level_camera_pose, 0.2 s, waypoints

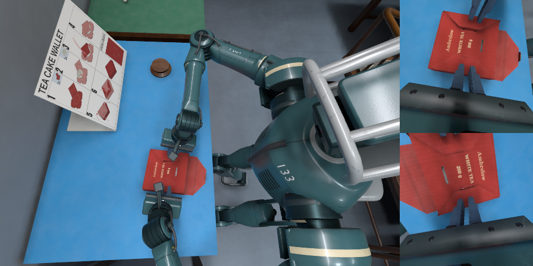R -52 748 231, -27 95 -17, -96 -25 10, 11. L -68 749 97, -1 80 60, 99 10 -12, 12. Base. Camera 798, 6 92 39, 100 -7 0
R487687308473595483404475510011 L483687274499580560599510488012 B500500500

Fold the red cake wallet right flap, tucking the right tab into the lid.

R487688307474596494404475510011 L483689274499580559599510488012
